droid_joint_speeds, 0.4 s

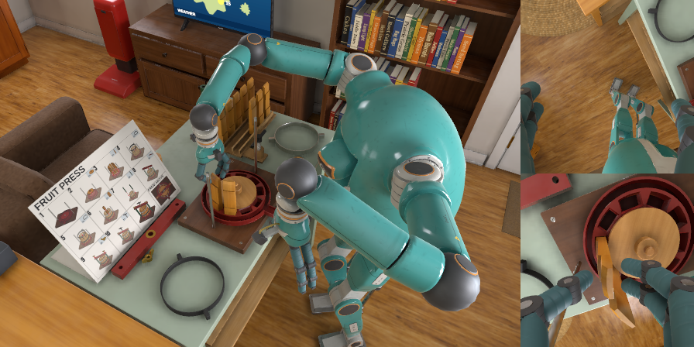R joints 107 43 -89 85 -75 83 25, 497 -78 181, -5 -3 -100, -80 -60 6, 28, tips 0 -23 145, 12 22 146, -12 22 146. L joints 99 98 -59 111 -64 107 -28, 359 358 367, 1 -1 -100, 34 -94 1, 126, tips 0 75 145, 12 -74 147, -12 -74 147. Torso joints 473. Base. Camera 490 851 1129, -10 -69 -71, -99 14 0

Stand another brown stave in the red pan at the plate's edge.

[0.11, 0.38, 0.10, 0.29, 0.11, 0.18, -0.03, 0.73, 0.000, 0.000, 0.000, 0.000, 0.000, 0.000, 0.000, 0.000, 0.000, 0.00, -0.01, 0.00, 0.00, 0.00, 0.00, 0.01, 0.00, 0.000, 0.000, 0.000, 0.000, 0.000, 0.000, 0.000, 0.000, 0.000, 0.000, 0.000, 0.000, 0.000]
